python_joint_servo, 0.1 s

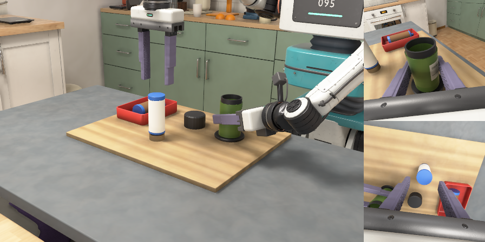R joints 110 16 -117 44 -61 91 20, 618 -205 177, -1 -1 -100, 7 -100 1, 66. L joints 96 10 -144 66 -143 -61 49, 476 -87 65, -26 -92 -31, -96 27 0, 57. Torso joints 303. Base. Camera 1311 499 431, -70 -62 -35, -67 74 1
right.servo_j([1.928, 0.271, -2.047, 0.767, -1.071, 1.581, 0.345])
right.gripper.move(0.066)
left.servo_j([1.671, 0.166, -2.514, 1.155, -2.488, -1.057, 0.863])
left.gripper.move(0.057)
torso.move(0.303)
base.move(0.000, 0.000, 0.000)

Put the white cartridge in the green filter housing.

right.servo_j([1.924, 0.272, -2.048, 0.768, -1.072, 1.577, 0.344])
left.servo_j([1.671, 0.166, -2.514, 1.156, -2.488, -1.055, 0.862])
left.gripper.move(0.047)
